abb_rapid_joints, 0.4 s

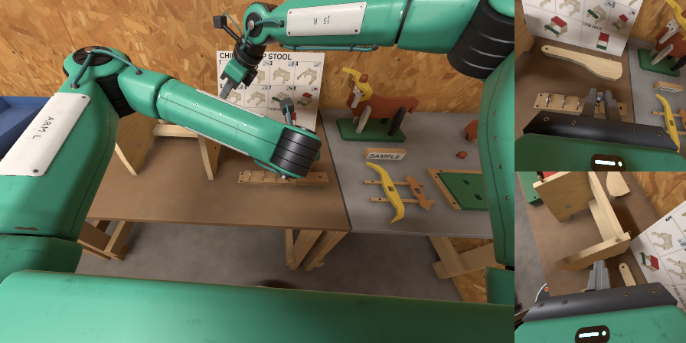R joints 115 9 -110 78 -51 48 160, 654 135 251, 13 55 -83, 97 -23 0, 0. L joints 99 11 -98 121 -134 91 113, 523 -71 170, 75 -12 -65, -5 -99 13, 17. Torso joints 601. Base. Camera 133 5 537, 63 4 -78, 6 -100 0
T_ROB_R: MoveAbsJ [115.4,9.0,-110.4,77.8,-50.9,48.1,160.1], vmax, fine, tool0;
T_ROB_R: g_MoveTo 0.0;
T_ROB_L: MoveAbsJ [98.8,10.7,-97.9,120.8,-134.1,91.1,113.4], vmax, fine, tool0;
T_ROB_L: g_MoveTo 16.7;
Set_torso [601.1];
Set_base [0.0,0.0,0.0];

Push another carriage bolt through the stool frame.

T_ROB_R: MoveAbsJ [115.5,9.0,-110.4,77.7,-50.8,48.3,160.1], vmax, fine, tool0;
T_ROB_L: MoveAbsJ [100.4,33.0,-90.9,131.4,-123.5,82.1,108.6], vmax, fine, tool0;
T_ROB_L: g_MoveTo 0.0;
Set_torso [599.8];
Set_base [0.0,-0.2,0.0];
